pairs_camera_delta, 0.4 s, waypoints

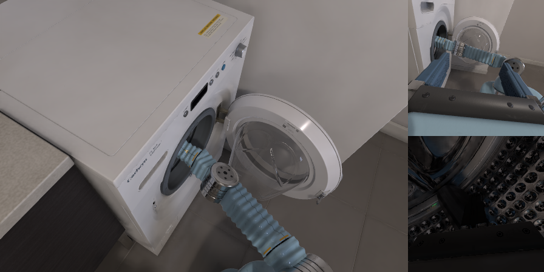R -415 31 868, -95 31 -8, 25 87 42, 0. L -92 374 453, 52 -66 54, 85 45 -28, 94. Camera 1281, 6 -54 -84

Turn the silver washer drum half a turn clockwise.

R: position x=+2 y=-14 z=-20 rotation rx=-0.9 ry=-1.6 rz=+1.2 grip=+1 | L: position x=+0 y=+1 z=+0 rotation rx=+0.1 ry=+0.0 rz=+0.0
